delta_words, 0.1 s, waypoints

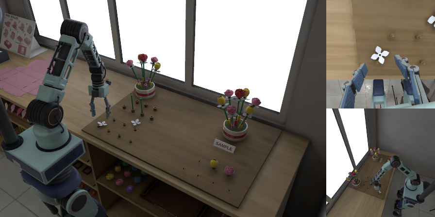R -388 1064 1391, -5 99 -16, 96 0 -30, 77. Base. Camera 1152, -2 60 80, 100 3 0

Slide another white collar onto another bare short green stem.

R down 3 near 1 tipaway 0 close 1 B500500500
